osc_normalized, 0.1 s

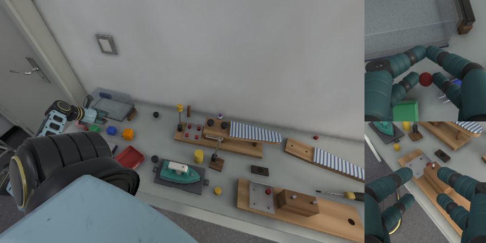R 431 -250 1055, 15 84 -53, 98 -17 0, 26, tips 19 -21 131, 19 21 131, -19 22 131, -19 -22 131. L 244 731 870, 65 15 -74, 23 -97 0, 0, tips 19 7 131, 19 -6 131, -19 -14 131, -19 16 131. Base. Head 43 49. Camera 108 54 1472, 48 45 -75, 68 -73 0

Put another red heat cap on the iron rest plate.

[0.000, 0.000, 0.000, 0.000, 0.000, 0.000, 0.52, 0.000, 0.000, 0.000, 0.000, 0.000, 0.000, 0.000, 0.000, 0.000, 0.000, 0.000, 0.000, 0.035, -0.131, 0.064, 0.001, 0.001, -0.073, 1.00, 0.000, 0.000, 0.000, 0.000, 0.000, 0.000, 0.000, 0.000, 0.000, 0.000, 0.000, 0.000, 0.000, 0.000, 0.000, 0.000, 0.000]
